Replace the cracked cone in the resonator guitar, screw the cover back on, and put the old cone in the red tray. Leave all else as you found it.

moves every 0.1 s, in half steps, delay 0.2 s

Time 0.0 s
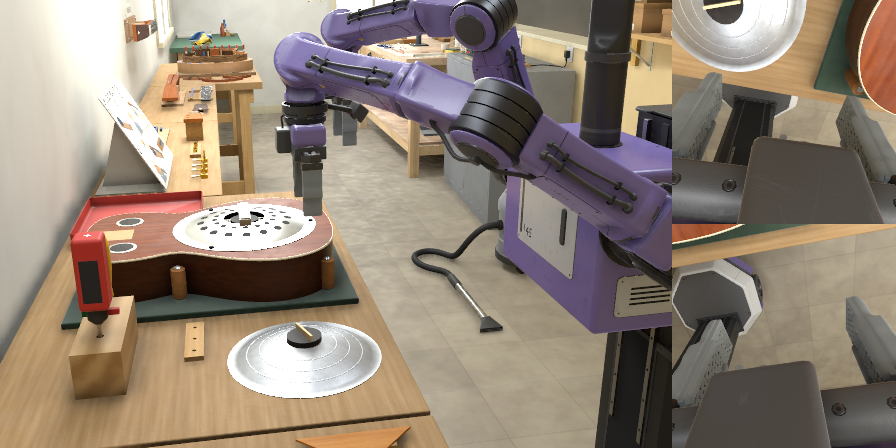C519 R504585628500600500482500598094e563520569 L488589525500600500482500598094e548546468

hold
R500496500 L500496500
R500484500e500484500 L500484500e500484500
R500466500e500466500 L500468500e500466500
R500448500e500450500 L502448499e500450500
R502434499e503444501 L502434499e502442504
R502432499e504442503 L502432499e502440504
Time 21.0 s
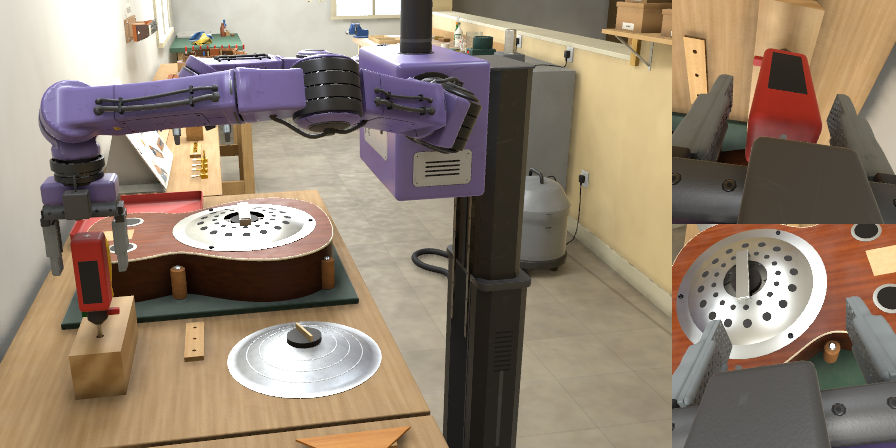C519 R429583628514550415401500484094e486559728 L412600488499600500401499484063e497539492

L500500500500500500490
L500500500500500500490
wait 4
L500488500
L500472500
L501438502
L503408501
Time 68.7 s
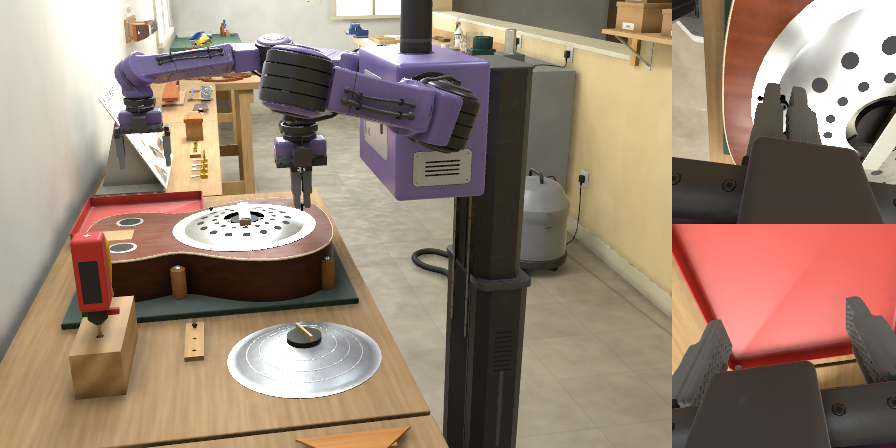C519 R387608670500600500401500484094e463548705 L481608585500600501401500484008e486537505

L437500373
L436500371
L435500369
L435500369
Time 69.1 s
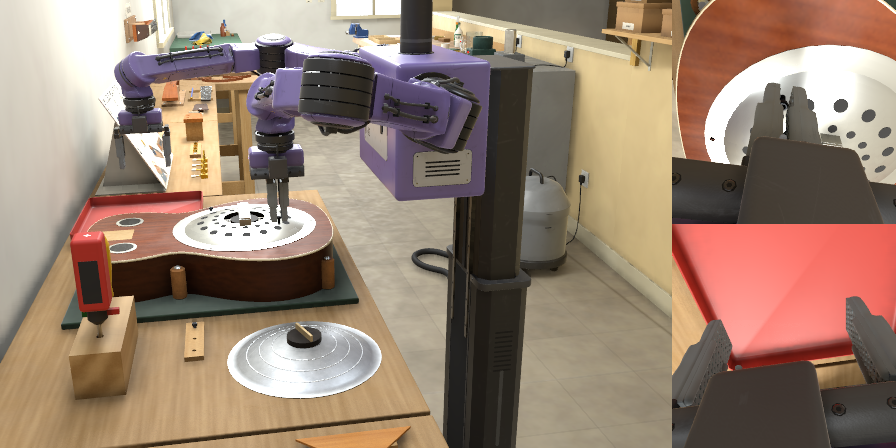C519 R387608669500600500401500484094e463548705 L471608565500600501401500484008e500538489

L433500370
L433500370
L433500370
L434504372
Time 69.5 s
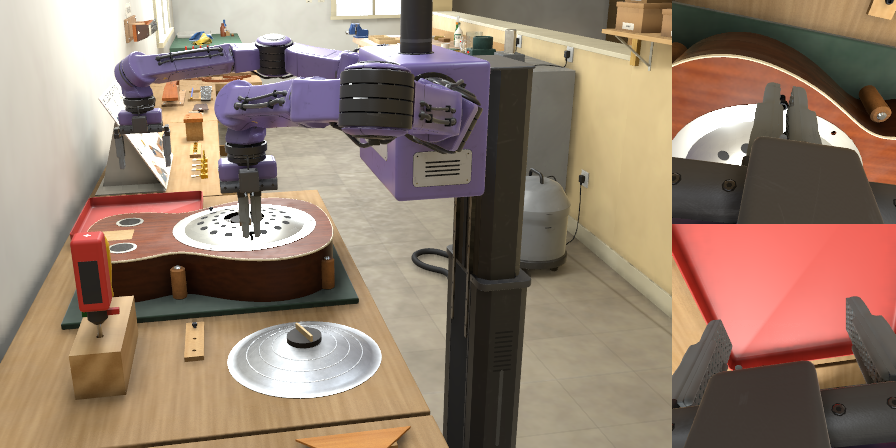C519 R387608669500600500401500484094e463548705 L461608544500600501401500484008e513540481

L435518378
L438540388
L446572411e490528498
L455600436e476538501
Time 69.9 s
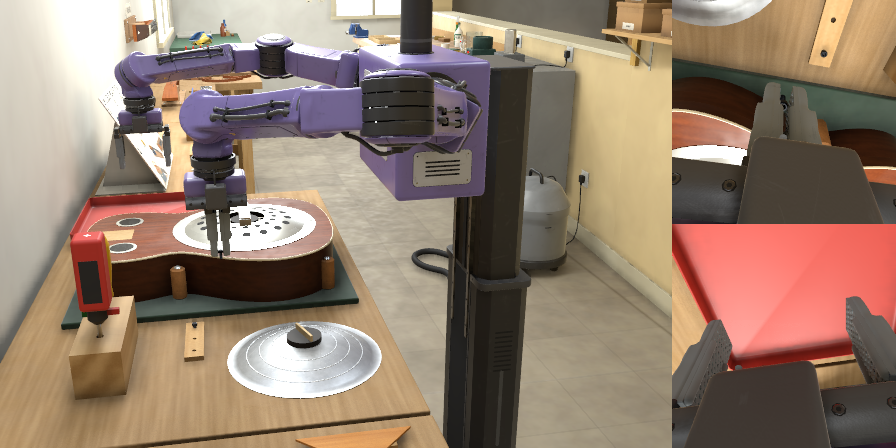C519 R387608669500600500401500484094e463548705 L451609524500600501401500484008e519542478

L462612463
L470610482
L478588493
L486564499
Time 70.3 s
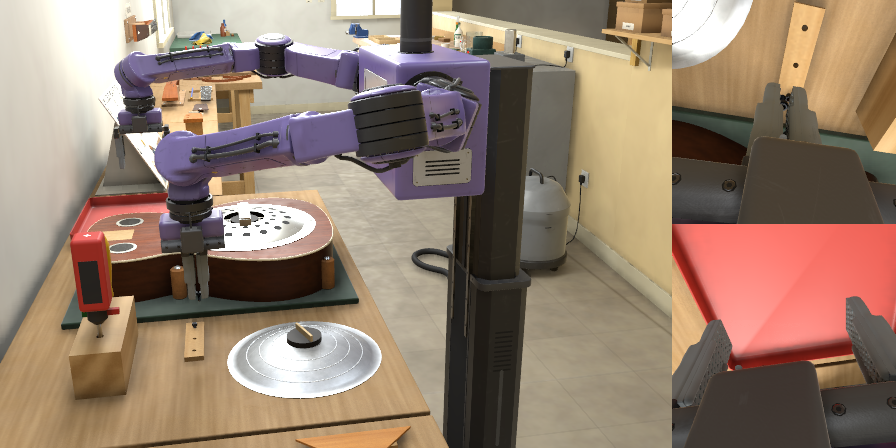C519 R387608669500600500401500484094e463548705 L443624514501600500401501483008e516547478

L493536499
hold
hold
hold
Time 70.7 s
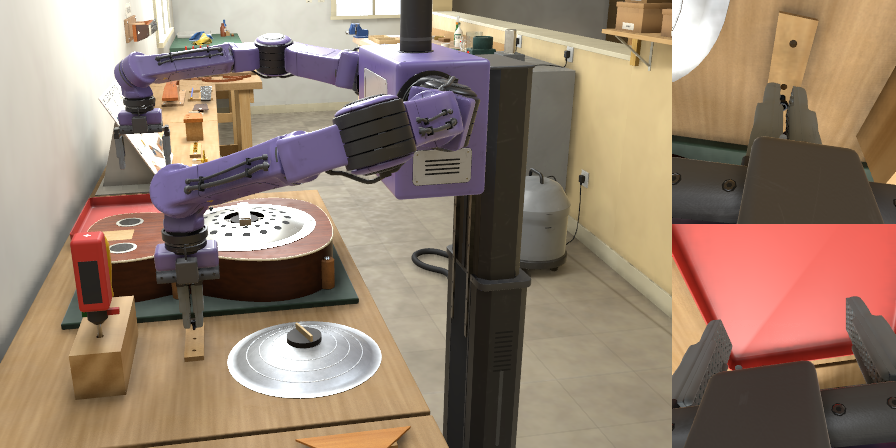C519 R387608669500600500401500484094e463548705 L441634514500600500401500484008e512551479

hold
L500502500
L500506500
L500510500
L500514500
L500514500
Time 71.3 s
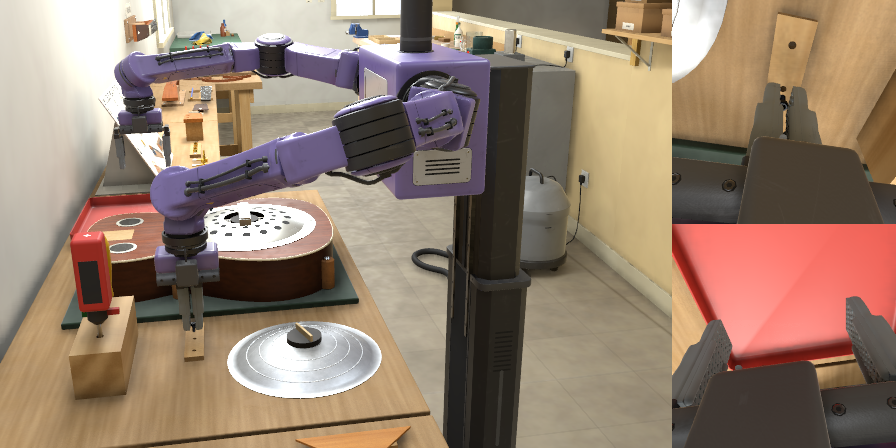C519 R387608669500600500401500484094e463548705 L441635513500600500401500484008e512551479

L500514500
L500510500
L500508500
L500508500
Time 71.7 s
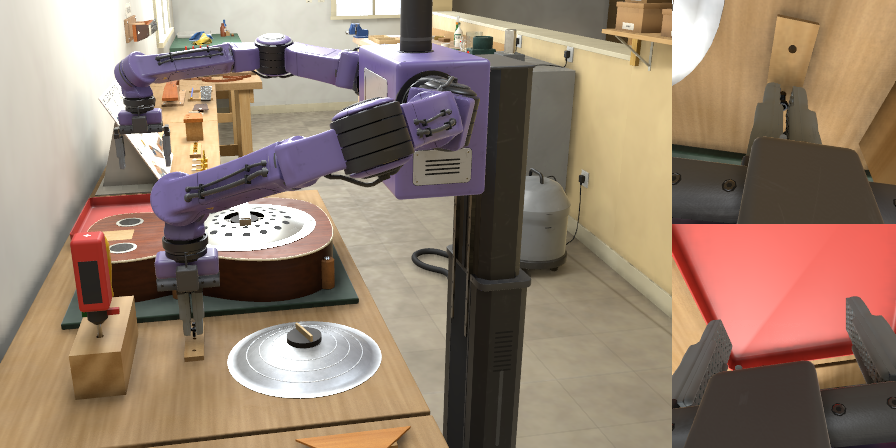C519 R387608669500600500401500484094e463548705 L441638513500600500401500484008e511552479

L500508500
L500508500
L500508500
hold
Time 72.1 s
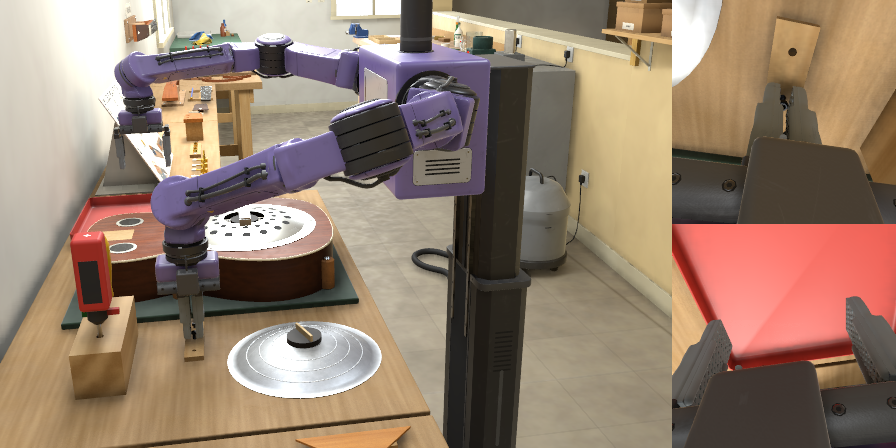C519 R387608669500600500401500484094e463548705 L441639513500600500401500484008e511552479

hold
hold
hold
L500500500500500500510
hold
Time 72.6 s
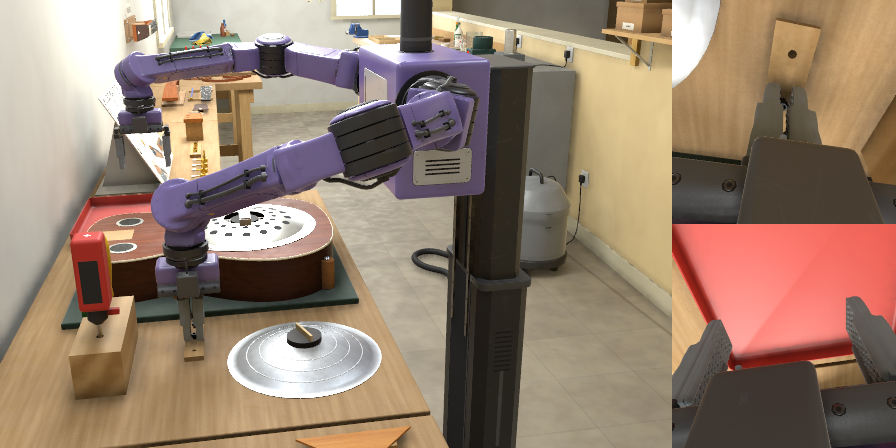C519 R387608669500600500401500484094e463548705 L441640513500600500401500484008e511553479

hold
hold
L501494502
L501484502
L503464501
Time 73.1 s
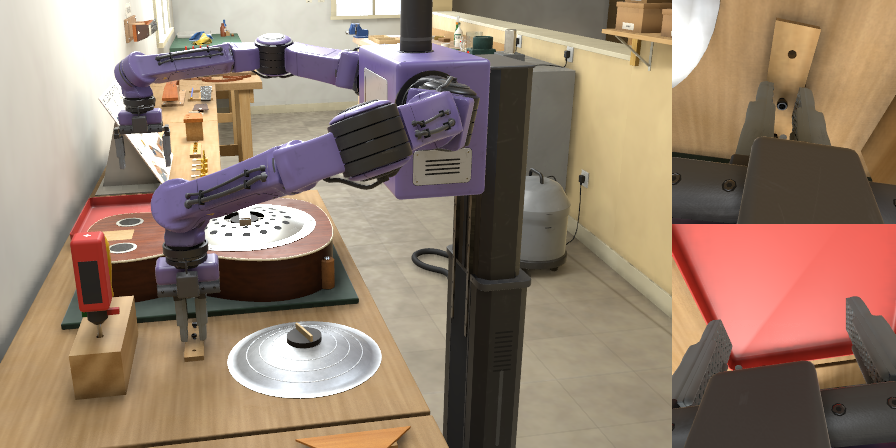C519 R387608669500600500401500484094e463548705 L441640513500600500401500484018e511553479

L507438501500498500500
L513410502500494500500
L518386504500490500500
L520376516500490500500
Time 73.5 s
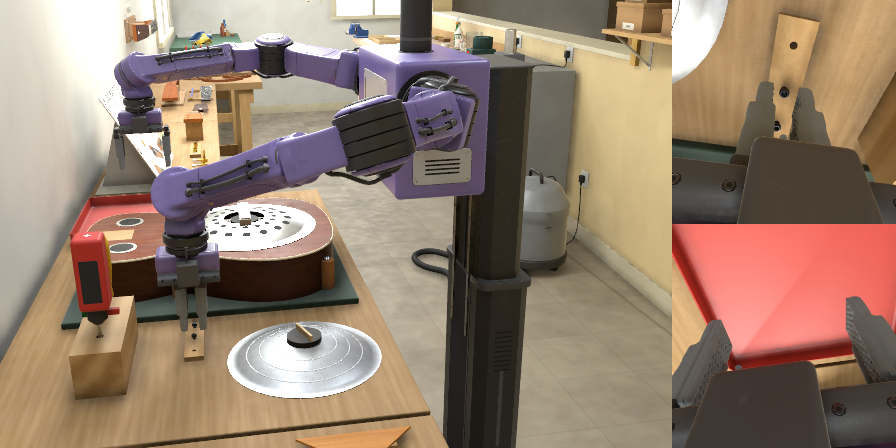C519 R387608669500600500401500484094e463548705 L441634514500600500401500483018e512551479

L519380535499490498500
L510400562499490498500
L501428592499488498500
L492456617500488500500
